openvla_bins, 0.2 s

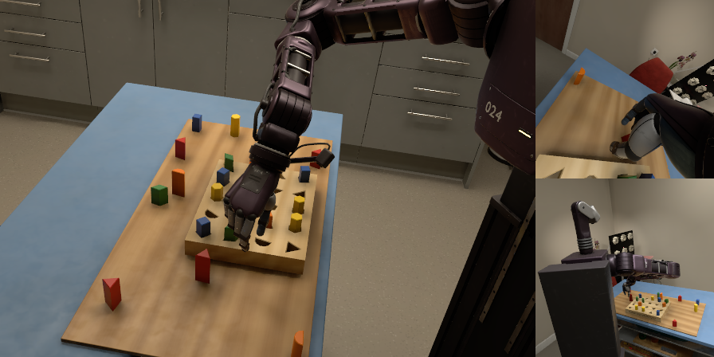R -23 94 858, -7 81 58, -52 46 -72, 18, tips 13 18 104, 13 61 106, 5 36 62, -8 34 55, -18 33 49. Base. Camera 675, 8 -81 -58

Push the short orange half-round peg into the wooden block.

141 143 106 123 169 158 58 128 128 128 128 128 128 128 128 128 128 128 128 128 128 129 128 128 128
